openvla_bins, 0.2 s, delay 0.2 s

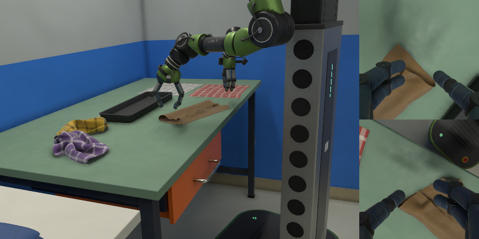R 219 -153 1600, -1 94 34, 18 34 -92, 38, tips 0 -28 146, 12 27 147, -12 27 147. L -42 -60 1336, -1 94 34, -100 -3 5, 38, tips 0 28 145, 12 -27 147, -12 -27 147. Base. Camera 1204, -5 -96 -28

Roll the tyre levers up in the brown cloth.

124 138 120 125 148 131 80 128 128 128 128 128 128 128 128 128 135 133 133 126 112 119 80 128 128 128 128 128 128 128 128 128 128 128 128
